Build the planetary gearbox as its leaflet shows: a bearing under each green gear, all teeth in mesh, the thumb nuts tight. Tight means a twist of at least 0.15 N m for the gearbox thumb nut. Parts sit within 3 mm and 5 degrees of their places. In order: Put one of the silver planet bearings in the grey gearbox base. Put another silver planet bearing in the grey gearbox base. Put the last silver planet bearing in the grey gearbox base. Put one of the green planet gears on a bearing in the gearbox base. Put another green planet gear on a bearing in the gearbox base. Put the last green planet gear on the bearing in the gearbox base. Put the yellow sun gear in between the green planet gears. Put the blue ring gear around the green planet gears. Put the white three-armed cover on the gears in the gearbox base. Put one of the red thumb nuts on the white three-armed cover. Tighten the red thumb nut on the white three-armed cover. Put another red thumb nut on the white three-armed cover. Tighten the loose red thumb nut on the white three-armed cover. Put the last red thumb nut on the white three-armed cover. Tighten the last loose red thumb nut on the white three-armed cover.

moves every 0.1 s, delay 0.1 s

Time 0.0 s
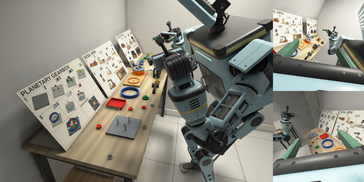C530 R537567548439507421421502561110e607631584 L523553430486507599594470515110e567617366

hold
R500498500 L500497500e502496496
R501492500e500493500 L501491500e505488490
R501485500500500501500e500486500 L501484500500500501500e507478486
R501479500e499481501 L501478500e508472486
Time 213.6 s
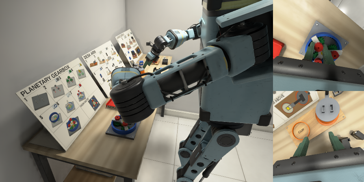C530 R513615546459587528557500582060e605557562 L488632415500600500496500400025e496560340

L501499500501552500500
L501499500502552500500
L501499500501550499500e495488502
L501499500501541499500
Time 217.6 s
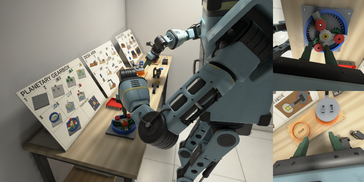C530 R513615546459587528557500582060e605556562 L488632416500600500406500533035e515589343

L500500500500493500500
L500500500500514500500
L500500500500534500500
L500500500501549500500
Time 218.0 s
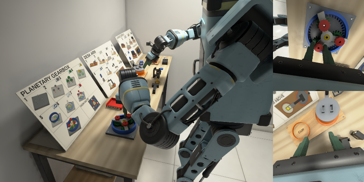C530 R513615546459587528557500582060e605556562 L488632416500600500405500532025e516590344

L500500500501555500500
L500500500501556500500
L500500500501556500500
L500500500501556500500
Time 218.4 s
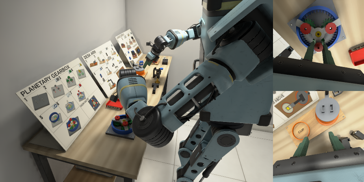C530 R513615546459587528557500582060e605557562 L488632416500600500458500591025e510583341

L500500500501556499500
L500500500501556499500
L500500500501556500500
L500500500502556500500
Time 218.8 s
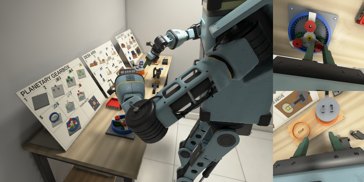C530 R513615546459587528557500582060e605557562 L488632415500600499539500592025e506577340

L500499500502556499500
L500499501501556499500
L500499501501556499500
L500499501501556499500
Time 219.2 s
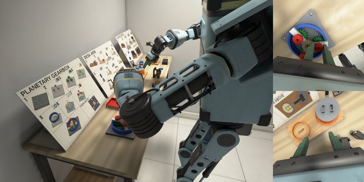C530 R513615546459587528557500582060e605557562 L488632415500600500594500533025e502571339

L500499501501556499500
L500499501501556499500
L500499501501556499500
L500499501501556499500
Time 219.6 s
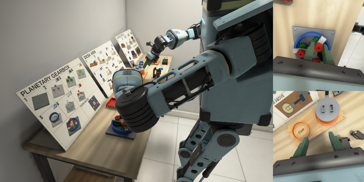C530 R513615546459587528557500582060e605557562 L488632415500600500588500453025e499566339

L500499501501556499500
L500499501501556499500
L500499501501556500500e493485502
L500499501501556500500
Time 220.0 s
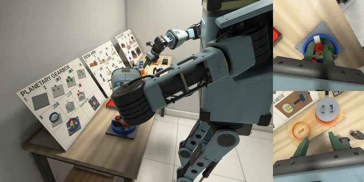C530 R513615546459587528557500582060e605557562 L488632415500600500525500403025e497561340

L500499500501556500500
L500499500501557499500
L500499500501557499500
L500499500501554499500
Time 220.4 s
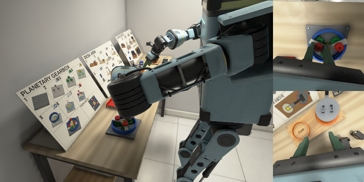C530 R513615546459587528557500582060e605557562 L488632415500600500445500417025e494556341

L500499500501543500500
L500499500501531500500
L500499500501517500500
hold
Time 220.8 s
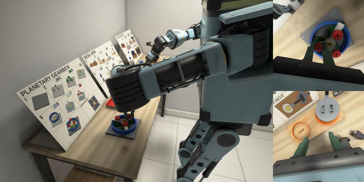C530 R513615546459587528557500582060e605557562 L488632416500600500408500460025e493553342

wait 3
L500498500
hold
hold
L500498500500491500515
L500498500499480500509
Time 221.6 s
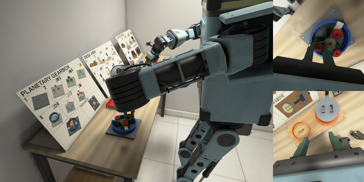C530 R513615546459587528557500582060e605556562 L488632416500600501408500462025e493553342

L500498500499465500500
L501501500499452500500
L500501499499445500500
L500500499500444500500
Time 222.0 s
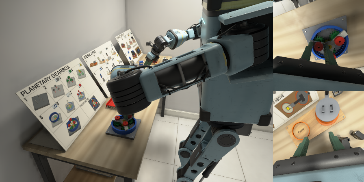C530 R513615546459587528557500582060e605557562 L488631416500600500436500423034e494555341

L500500500500443500500
L501500500499444500500
L500500500499444500500
L500500500499444500500
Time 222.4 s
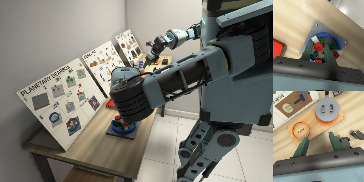C530 R513615546459587528557500582060e605557562 L488631415500600500514500401034e496560340

L500501500499444500500
L500500500499444501500
L500500500499444501500
L500500500499444500500
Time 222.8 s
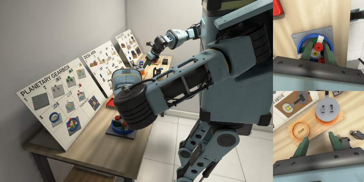C530 R513615546459587528557500582060e605557562 L488631415500600500583500444034e498565339

L500500500499444500500
L500500500499445501500
L500501500499444501500
L501501500499444500500
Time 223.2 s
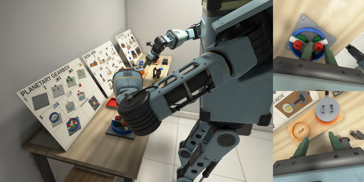C530 R513615546459587528557500582060e605557562 L488631415500600500597500523034e501570339

L500500500499444500500
L500500500499444501500
L500500500499444501500
L501500500499444500500
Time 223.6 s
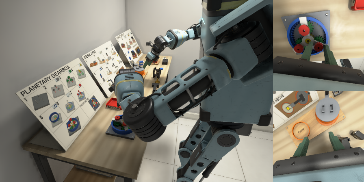C530 R513615546459587528557500582060e605556562 L488631415500600500548500588034e505575340

L500500500499444500500
L500500500499444501500
L500500500499444501500
L500500501499444500500
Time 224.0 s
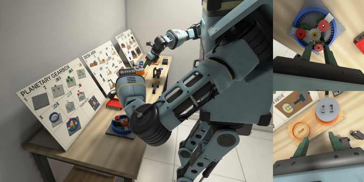C530 R513615546459587528557500582060e605557562 L488631415500600500468500595034e509582341

L500501500499444500500
L500501500499447500500
L500500500499457500500
L500500500499471501478
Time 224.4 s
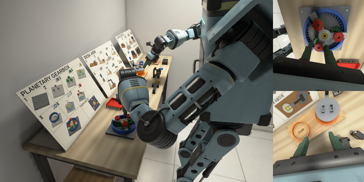C530 R513615546459587528557500582060e605557562 L488631415501600500409500541034e514588343

L500500500500492501500
L500500500500514500500
L501500500500535500500
L500500500501549500500
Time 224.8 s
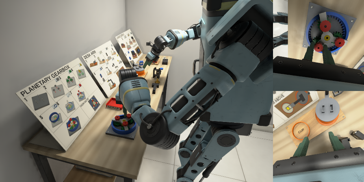C530 R513615546459587528557500582060e605557562 L488631415500600500403500526025e516590344

L500499500501555499500
L500499500501556499500
L500499500501556500500
L500499500501556500500
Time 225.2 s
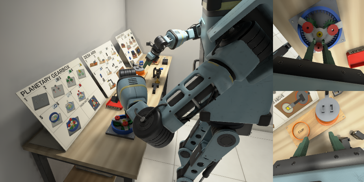C530 R513615546459587528557500582060e605557562 L488632416500600500449500586025e510583341

L500499500501556500500
L500499500501556500500
L500499500501556500500
L500499500501556499500
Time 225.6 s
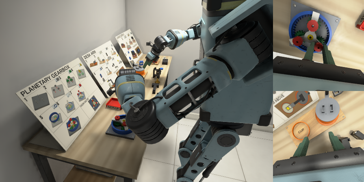C530 R513615546459587528557500582060e605557562 L488632416500600500529500596025e505577340

L500499500501556499500
L500499500501556499500
L500499500501556500500e491484499
L500499500501556499500
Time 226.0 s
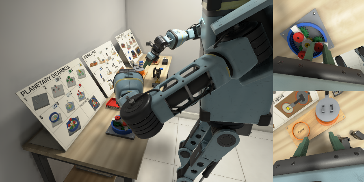C530 R513615546459587528557500582060e605557562 L488632416500600500590500543025e502571339

L500499500501556499500
L500499500501556499500
L500499500501556500500
L500499500501556500500
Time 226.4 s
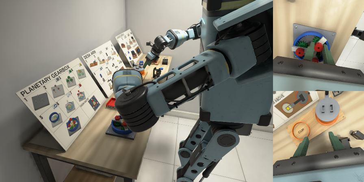C530 R513615546459587528557500582060e605557562 L488632415500600500593500462025e498565339

L500499500501556500500
L500499500501557499500
L500499500501557499500
L500499500501556500500
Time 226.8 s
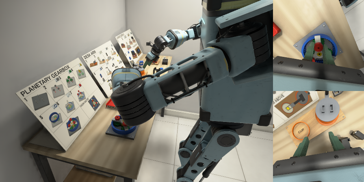C530 R513615546459587528557500582060e605557562 L488632415500600500534500406025e496560340

L500498500501556500500
L500498500501556500500
L500498500501556500500
L500498500501554500500e495487504
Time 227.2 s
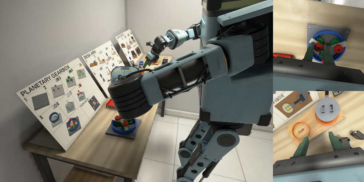C530 R513615546459587528557500582060e605557562 L488632415500600500454500411025e494556341

L500498500501544500500
L500498500500531500500
L500498500500516500500
hold
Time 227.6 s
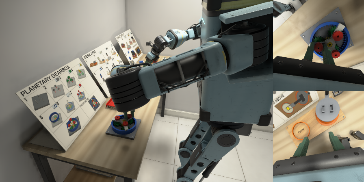C530 R513615546459587528557500582060e605556562 L488632415500600500410500457025e493552342

hold
L500498500500500500500
hold
L500498500500495500515
L500498500500487500509
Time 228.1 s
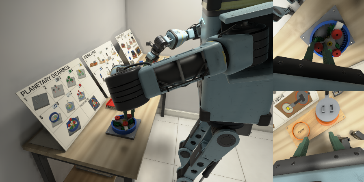C530 R513615546459587528557500582060e605556562 L488632415500600500408500461025e493552342

L500499500500474500500
L501502500499458500500
L500501499499447500500
L500500500499444500500
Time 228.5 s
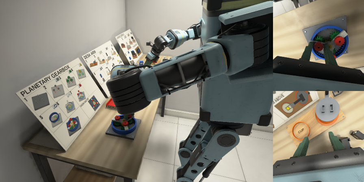C530 R513615546459587528557500582060e605557562 L488631416500600500436500423034e493554342

L500500500499444500500
L500500500500444500500
L500501499500444500500
L500501500499444500500
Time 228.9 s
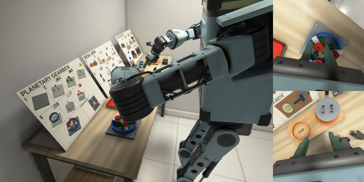C530 R513615546459587528557500582060e605557562 L488631415500600500514500401034e495558340

L501500500499444500500
L501500500499444501500
L500500500499444501500
L500500501499444500500
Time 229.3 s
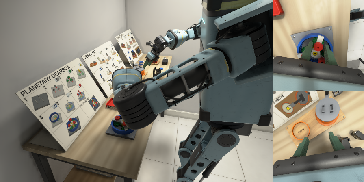C530 R513615546459587528557500582060e605557562 L488631415500600500583500444034e498563339

L500500500499444500500
L500500500499444500500
L500500500499444501500
L500500500499444501500
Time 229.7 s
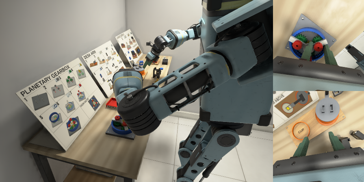C530 R513615546459587528557500582060e605557562 L488631416500600500597500524034e500569339

L500500500499444500500
L500500500499444500500
L500501500499444501500
L500500500499444501500
